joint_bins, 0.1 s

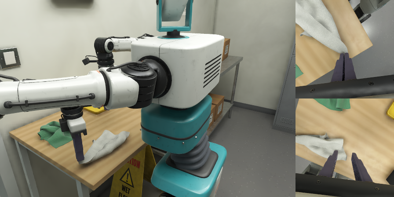R joints 90 14 -83 105 93 -97 76, 368 0 153, 0 0 -100, 27 -96 0, 42. L joints 101 62 -116 136 81 -75 -44, 311 236 53, 0 0 -100, -88 47 0, 2. Torso joints 397. Base. Camera -230 632 536, 49 -78 -38, -85 -53 -1

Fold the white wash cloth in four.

128 124 128 124 127 128 140 84 128 128 128 128 128 128 128 0 128 128 128 128
